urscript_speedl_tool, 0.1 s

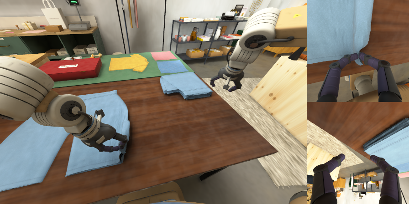R 366 320 449, 27 88 38, -82 0 57, 64, tips 0 -41 146, 0 40 146. L -130 386 157, 26 96 7, 93 -27 25, 0, tips 0 10 143, 0 -5 142. Base. Camera 1248, 0 69 72, 100 0 0

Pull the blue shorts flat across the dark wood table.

speedl(in_tool([0.000, 0.000, 0.000, 0.00, 0.00, 0.00]), a=5) # right
rq_move(124) # right
set_thumb([0.000, 0.000, 0.000]) # right
set_index([0.000, 0.000, 0.000]) # right
speedl(in_tool([0.011, -0.036, -0.052, -0.43, 0.05, 0.05]), a=5) # left
rq_move(255) # left
set_thumb([0.000, 0.000, 0.000]) # left
set_index([0.000, 0.000, 0.000]) # left
set_base([0.000, 0.000, 0.00])
